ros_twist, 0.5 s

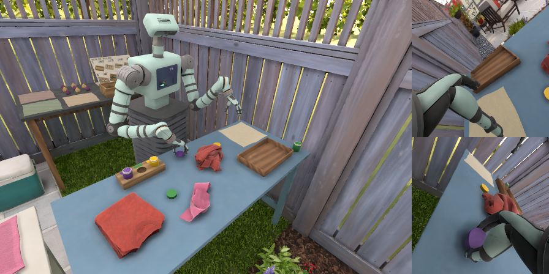R 326 -175 25, 1 0 -100, 71 71 0, 43, tips 13 10 104, 17 65 105, 3 66 105. L 476 188 207, 0 0 -100, -100 0 0, 81, tips 13 10 103, 18 -89 104, 3 -90 105. Base. Camera 986 -942 775, -45 72 -53, 83 55 4

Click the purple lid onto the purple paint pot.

right_twist: {linear: {x: 0.002, y: -0.048, z: 0.145}, angular: {x: 0.01, y: 0.02, z: -0.06}}
right_gripper: {position: 0.028}
right_thumb: {thumb_x: -0.003, thumb_y: -0.001, thumb_z: -0.001}
right_index: {index_x: 0.000, index_y: 0.000, index_z: 0.000}
right_middle: {middle_x: 0.000, middle_y: 0.000, middle_z: 0.000}
left_twist: {linear: {x: 0.000, y: 0.000, z: 0.000}, angular: {x: 0.00, y: 0.00, z: 0.00}}
left_gripper: {position: 0.081}
left_thumb: {thumb_x: 0.000, thumb_y: 0.000, thumb_z: 0.000}
left_index: {index_x: 0.000, index_y: 0.000, index_z: 0.000}
left_middle: {middle_x: 0.000, middle_y: 0.000, middle_z: 0.000}
cmd_vel: {linear: {x: 0.000, y: 0.000}, angular: {z: 0.000}}
